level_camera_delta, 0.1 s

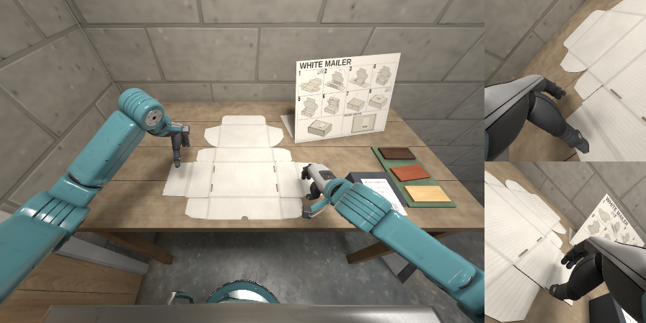R 204 469 275, 0 98 21, 0 -21 98, 47, tips 16 16 124, 21 77 125, 4 78 125. L -202 436 384, 0 98 -21, 0 -21 -98, 96, tips 15 10 124, 21 -102 125, 4 -103 125. Base. Head 0 52. Camera 521, 0 78 62, 100 0 0

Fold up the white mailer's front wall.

R500500500500500500501t500500500i500500500m500499500 L500504501500500500494t500495501i500504500m500505500 B500500500 E501500
